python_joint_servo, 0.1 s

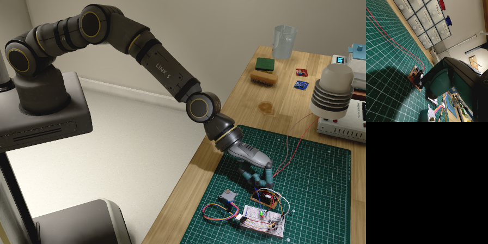R joints 39 59 -21 63 -9 7 18, 460 -549 25, 1 -36 -93, 57 -77 30, 0, tips 18 37 68, 14 41 105, 5 37 63. Torso joints 515. Camera 117 -951 559, 31 76 -58, 93 -38 0
arm.servo_j([0.686, 1.036, -0.372, 1.096, -0.156, 0.121, 0.314])
arm.gripper.move(0.000)
arm.move_thumb(0.018, 0.037, 0.068)
arm.move_index(0.014, 0.041, 0.105)
arm.move_middle(0.005, 0.037, 0.063)
torso.move(0.515)

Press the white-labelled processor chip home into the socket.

arm.servo_j([0.689, 1.028, -0.366, 1.095, -0.158, 0.130, 0.309])
arm.move_index(0.014, 0.038, 0.104)
